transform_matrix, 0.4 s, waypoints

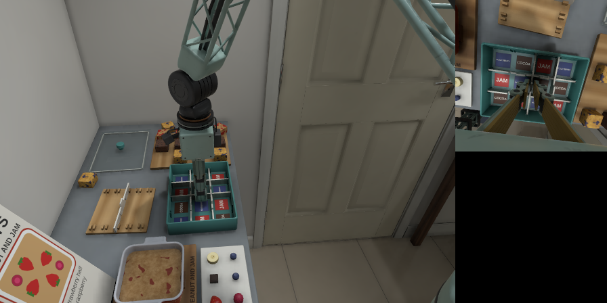R 550 -493 35, 0 0 -100, 2 -100 0, 13. Camera 534 184 677, -7 -80 -59, -100 9 0
matrix: 1.000 0.019 -0.004 0.550 0.019 -1.000 -0.001 -0.493 -0.004 0.001 -1.000 0.035; gripper: 0.013

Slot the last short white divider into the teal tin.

matrix: 1.000 0.020 -0.002 0.550 0.020 -1.000 0.000 -0.492 -0.002 0.000 -1.000 0.048; gripper: 0.016
